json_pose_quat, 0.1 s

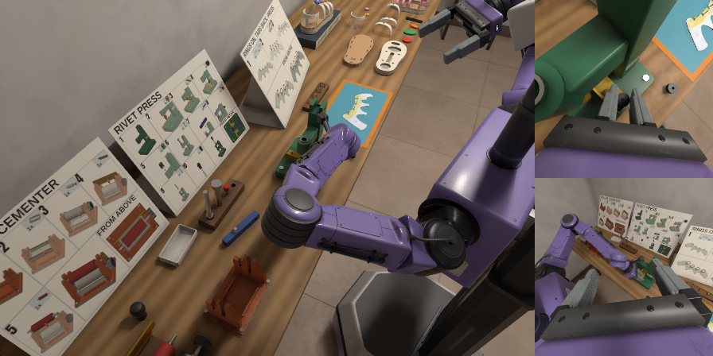R 290 -89 1206, 48 74 -46, 86 -51 6, 94. L 463 32 821, 44 -37 -82, -63 -78 2, 24. Base. Camera 51 756 1649, 43 -50 -75, -75 -66 0
{"right": {"position": [0.290, -0.089, 1.206], "rotation": [0.232, -0.736, -0.435, -0.464], "gripper": 0.094}, "left": {"position": [0.463, 0.032, 0.821], "rotation": [0.107, 0.900, -0.317, 0.280], "gripper": 0.024}, "base": [0.000, 0.000, 0.000]}

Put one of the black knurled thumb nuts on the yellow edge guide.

{"right": {"position": [0.290, -0.088, 1.206]}, "left": {"position": [0.462, 0.032, 0.820], "rotation": [0.107, 0.900, -0.317, 0.279], "gripper": 0.013}}
